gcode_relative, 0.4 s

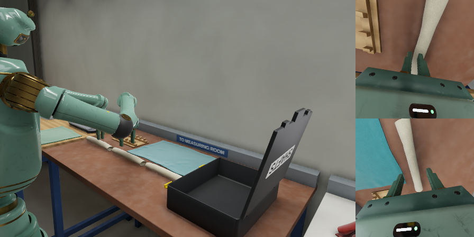R 525 -136 88, -1 0 -100, -100 0 1, 59. L 547 138 43, -1 1 -100, -100 0 1, 15. Base. Camera -206 -1066 509, 75 62 -24, 65 -76 4

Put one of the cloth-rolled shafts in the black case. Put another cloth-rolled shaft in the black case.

T1 G91 G1 X1.6 Y1.2 Z-13.2 A0.0 B0.1 C-0.3 S56.1
T2 G91 G1 X-7.7 Y0.3 Z7.2 A0.1 B-0.3 C-0.5 S45.8
